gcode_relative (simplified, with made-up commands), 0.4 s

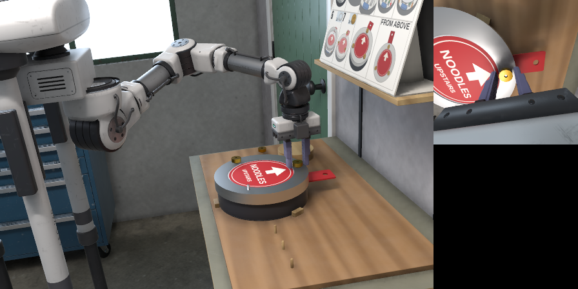R 712 5 102, 1 0 -100, 99 10 1, 34. Base. Camera 426 -1020 564, 8 93 -35, 99 -12 -10

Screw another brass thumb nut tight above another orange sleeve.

G91 G1 X-0.2 Y0.3 Z-0.3 A-0.1 B0.0 C0.9 S12.6
